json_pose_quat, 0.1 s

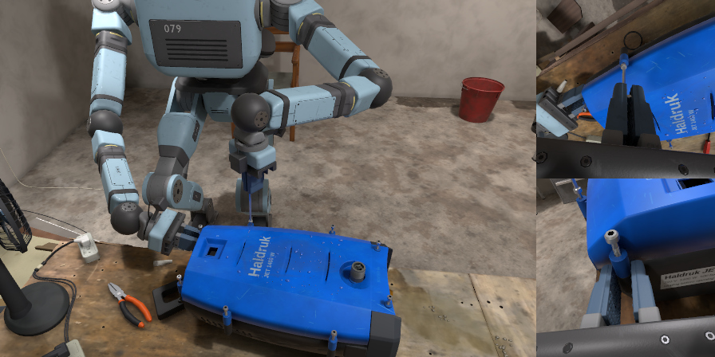R 708 126 101, 6 96 -27, 100 -6 0, 15. L 660 255 242, 0 0 -100, 64 77 0, 3. Camera 1342 374 742, -81 -10 -57, -12 99 -1
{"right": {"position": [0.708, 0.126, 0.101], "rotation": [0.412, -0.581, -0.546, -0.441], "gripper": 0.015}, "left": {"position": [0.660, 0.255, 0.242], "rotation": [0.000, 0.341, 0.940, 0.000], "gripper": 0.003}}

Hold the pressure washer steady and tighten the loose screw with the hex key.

{"right": {"gripper": 0.000}, "left": {"position": [0.664, 0.259, 0.241], "rotation": [0.000, 0.548, 0.837, 0.000], "gripper": 0.000}}
